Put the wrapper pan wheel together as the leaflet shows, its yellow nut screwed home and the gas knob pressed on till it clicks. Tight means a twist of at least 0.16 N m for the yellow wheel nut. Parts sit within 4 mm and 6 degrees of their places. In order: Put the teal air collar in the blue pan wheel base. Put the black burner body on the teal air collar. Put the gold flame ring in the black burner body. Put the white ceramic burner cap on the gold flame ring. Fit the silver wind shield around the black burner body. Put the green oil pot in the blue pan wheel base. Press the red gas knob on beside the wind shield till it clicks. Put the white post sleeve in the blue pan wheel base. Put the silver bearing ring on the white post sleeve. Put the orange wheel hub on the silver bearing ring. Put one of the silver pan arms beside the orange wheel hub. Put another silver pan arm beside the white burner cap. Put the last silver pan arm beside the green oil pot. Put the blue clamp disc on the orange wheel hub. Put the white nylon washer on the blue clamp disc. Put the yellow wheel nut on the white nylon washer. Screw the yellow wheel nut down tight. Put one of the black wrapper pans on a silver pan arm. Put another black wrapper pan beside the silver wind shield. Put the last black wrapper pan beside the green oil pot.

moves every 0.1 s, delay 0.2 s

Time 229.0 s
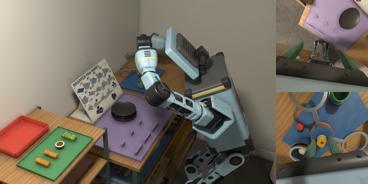C533 R506817835500600500418500443038e574760799 L504739648500600501509500600110e522721582

R500500500500500500462
hold
hold
hold
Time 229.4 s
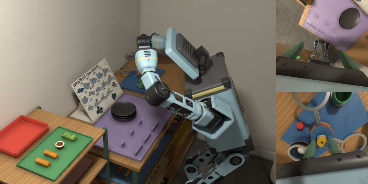C533 R506816835500600500419500441038e574760799 L504739648499600501509500600110e522721582

R500500500500508500500
R500500500500528500500
R500500500500545499500e500497499
R500500500500551499500
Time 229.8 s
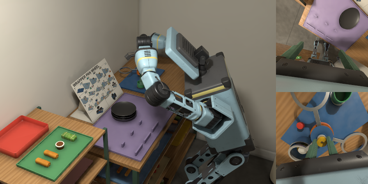C533 R506816835500600500417500445028e574760799 L504739648499600501509500600110e522721582

R500500500500552500500
R500500500500553499500
R500500500500553499500e499497499
R500500500500552499500
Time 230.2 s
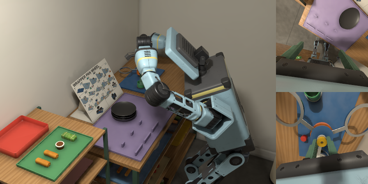C533 R506816835500600500401500514028e575760799 L504739648500600501509500600110e522721582

R500500500499552499500
R500500500499552500500
R500500500499552499500
R500500500499552499500e498498499
